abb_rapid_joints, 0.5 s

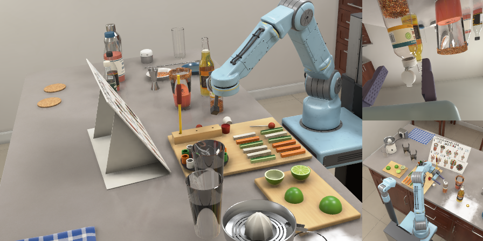R joints -38 32 -18 97 -85 108 95, 527 49 132, -1 -92 -38, 100 -1 0, 63. Torso joints 456. Base. Camera 930 1490 714, -18 -89 -43, -97 23 -8
MoveAbsJ [-38.5,31.7,-18.2,96.7,-85.3,108.0,95.0], vmax, fine, tool0;
g_MoveTo 63.0;
Set_torso [455.7];
Set_base [0.0,0.0,0.0];

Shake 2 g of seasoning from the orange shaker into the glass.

MoveAbsJ [-38.1,32.2,-18.4,96.4,-85.4,108.0,95.6], vmax, fine, tool0;
Set_base [0.1,-0.2,0.0];
